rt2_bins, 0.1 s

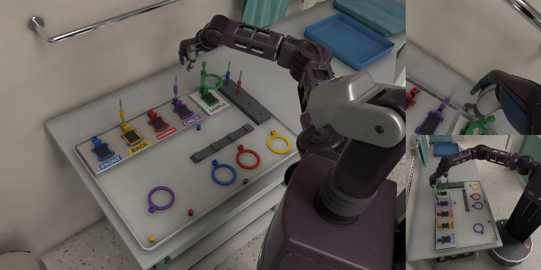R 511 -525 936, 8 12 -99, 84 -54 0, 10, tips 12 23 104, 13 56 105, 5 36 62, -8 34 55, -18 33 50. Base. Camera 160 342 1684, 20 -63 -76, -93 -37 7

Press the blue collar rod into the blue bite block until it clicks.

0 116 112 128 128 128 129 223 128 128 128 128 128 128 128 128 128 128 128 128 128 128 128 128 128 128
